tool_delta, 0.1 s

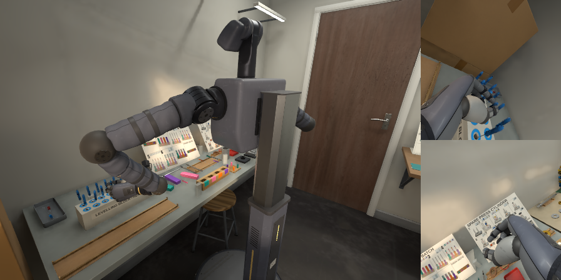R 240 240 1432, -89 42 -17, -18 0 98, 5, tips 15 32 125, 15 61 125, 7 43 74, -10 40 66, -21 39 59. L -423 450 732, -75 15 64, 64 -4 77, 0, tips 15 -37 124, 16 -57 126, 6 -44 72, -10 -41 64, -21 -40 57. Base. Camera 603, 0 32 95, 100 -1 0

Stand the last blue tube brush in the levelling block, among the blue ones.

R500500500500500500501t500500500i500500500m500500500r500500500l500500500 L497500501500500500500t500498499i500503499m500500501r500500500l500500500
